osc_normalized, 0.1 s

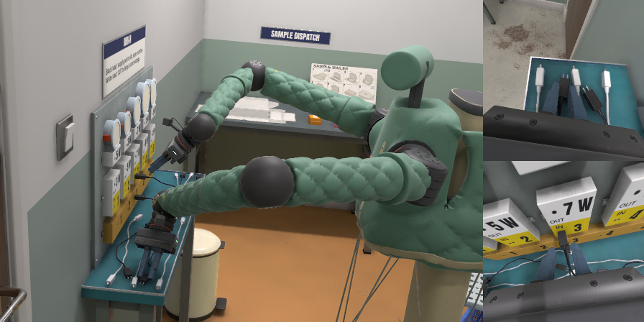R 852 15 944, 71 -1 -71, 0 -100 1, 28. L 793 376 767, 13 70 -71, 98 -18 0, 17. Base. Camera 524 1734 1591, 3 -94 -33, -100 -6 8

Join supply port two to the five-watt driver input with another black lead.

[-0.002, 0.002, -0.001, 0.000, 0.000, 0.000, 0.49, 0.000, 0.000, 0.000, 0.000, 0.000, 0.000, 1.00, 0.000, 0.000, 0.000]
